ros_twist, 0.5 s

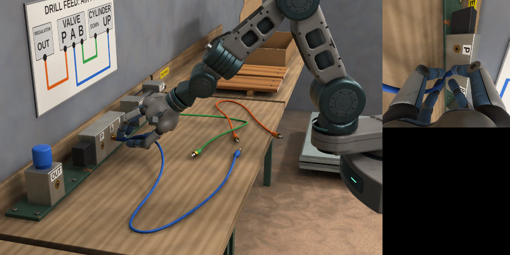R 733 -47 918, 72 -25 -64, 20 -82 54, 18, tips 0 -18 158, 29 0 157, 0 20 157, -20 0 157. Base. Camera 625 1302 1445, -4 -94 -35, -100 4 -1

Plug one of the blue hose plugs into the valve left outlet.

twist: {linear: {x: 0.000, y: 0.000, z: 0.000}, angular: {x: 0.00, y: 0.00, z: 0.00}}
gripper: {position: 0.000}
thumb: {thumb_x: 0.000, thumb_y: 0.016, thumb_z: -0.001}
index: {index_x: -0.014, index_y: 0.000, index_z: 0.000}
middle: {middle_x: 0.000, middle_y: -0.014, middle_z: 0.000}
ring: {ring_x: 0.014, ring_y: 0.000, ring_z: 0.000}
cmd_vel: {linear: {x: 0.000, y: 0.000}, angular: {z: 0.000}}
